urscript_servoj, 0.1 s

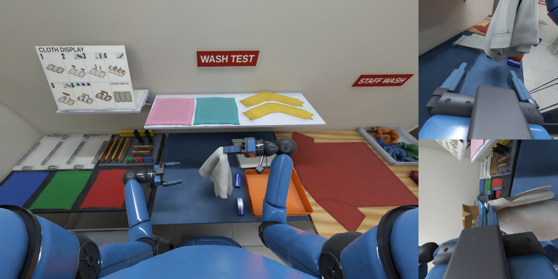R joints 11 9 126 74 -104 21, 461 -75 1195, 19 92 -35, 30 -40 -87, 5. L joints 26 -1 96 75 -102 -90, 454 165 1000, 26 -93 -26, -97 -26 -4, 92. Torso joints 766. Base. Head 0 50. Camera 109 1 1688, 64 0 -77, 0 -100 0
servoj([0.1865, 0.1539, 2.1968, 1.2988, -1.8120, 0.3697]) # right
rq_move(243) # right
servoj([0.4601, -0.0138, 1.6787, 1.3159, -1.7769, -1.5709]) # left
rq_move(6) # left
set_torso([0.766])
set_base([0.000, 0.000, 0.0000])
set_head([0.0001, 0.8712])

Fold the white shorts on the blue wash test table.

servoj([0.1887, 0.1525, 2.1982, 1.3037, -1.8116, 0.3701]) # right
rq_move(255) # right
servoj([0.4390, -0.1030, 1.8213, 1.3070, -1.7185, -1.5238]) # left
rq_move(14) # left
